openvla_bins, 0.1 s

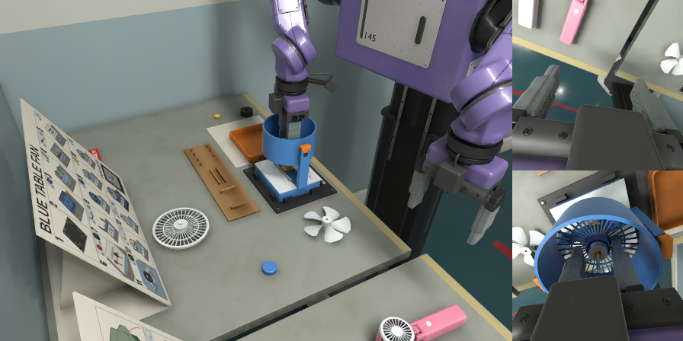R 75 -76 971, 0 79 61, -29 -59 76, 36. L 298 71 662, 0 79 61, -63 -47 61, 94. Base. Camera 668, 0 -79 -61

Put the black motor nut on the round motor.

128 121 123 128 128 128 97 128 128 128 128 128 128 255 128 128 128
